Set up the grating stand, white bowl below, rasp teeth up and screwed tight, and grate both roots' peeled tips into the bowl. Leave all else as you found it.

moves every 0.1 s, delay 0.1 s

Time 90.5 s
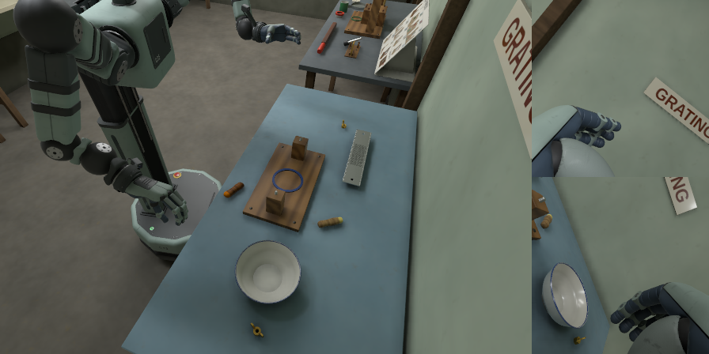C548 R453639345536586463589457486039t513514604i518565605m503567605r490566602e410547381 L516597489517493402402512482080t513510603i518411604m503411605r489410602e471565576

R542534495512502485500t500502500m500498500
R543534495512501485500t501517497i500490498m500495499
R540530496510501486500t500501500i500499500m500499500
R524518497506501491500t500502500i500499500m500498500
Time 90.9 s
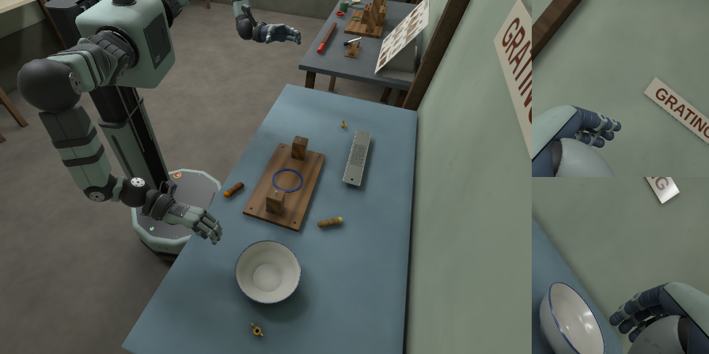C548 R472654343553581476578442476029t513520604i518560605m503564605r490564602e405568369 L516597489517493402402512482080t513510603i518411604m503411605r489410602e471565576

R508506499t500494501i500504501
hold
R499498502
R501500501
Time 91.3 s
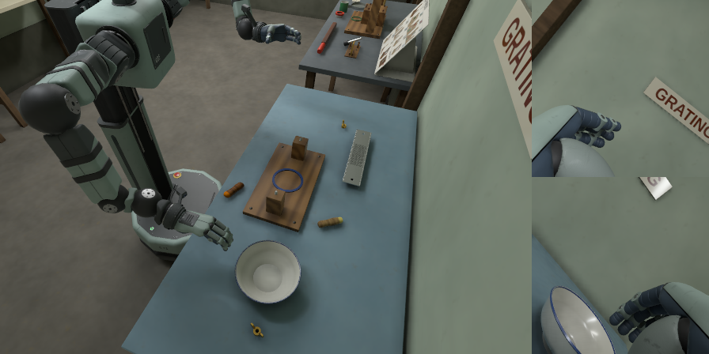C548 R477657342558579478574439473033t513517604i518563605m503563605r490564602e402578365 L516597489517493402402512482080t513510603i518411604m503411605r489410602e471565576

R510509499t500499500
R519519498
R520521496
R516517495
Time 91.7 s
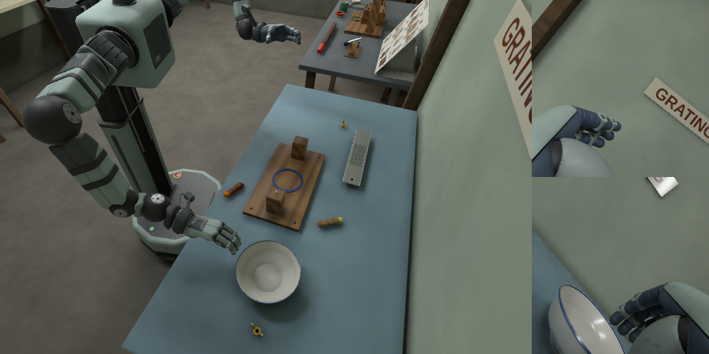C548 R483662341558579479574439473034t513516604i518563605m503563605r490564602e400584364 L516597489517493402402512482080t513510603i518411604m503411605r489410602e471565576

R513514495500500499500
R512513497
R511513499
R510513499
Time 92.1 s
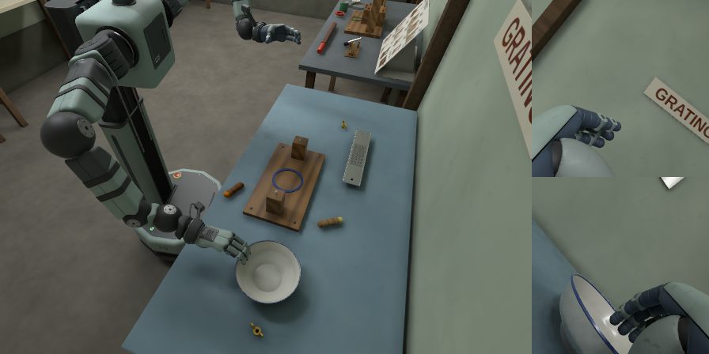C548 R488669339558579479574438473035t513516604i518563605m503563605r490564602e403593364 L516597489517493402402512482080t513510603i518411604m503411605r489410602e471565576

R506509499
R502503500
hold
hold
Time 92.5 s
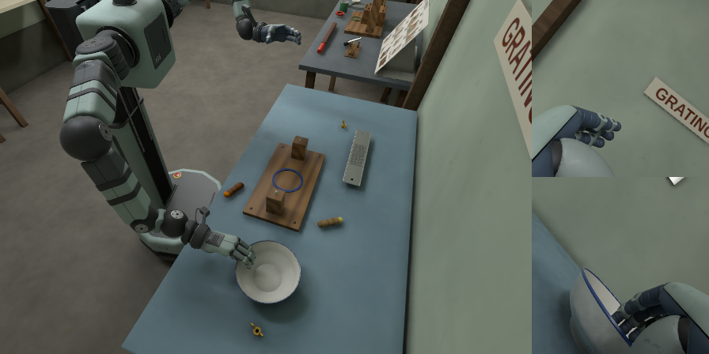C548 R491673338558579479574438473035t513516604i518563605m503563605r490564602e410596366 L516597489517493402402512482080t513510603i518411604m503411605r489410602e471565576

hold
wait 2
R499498502
hold
R498498502
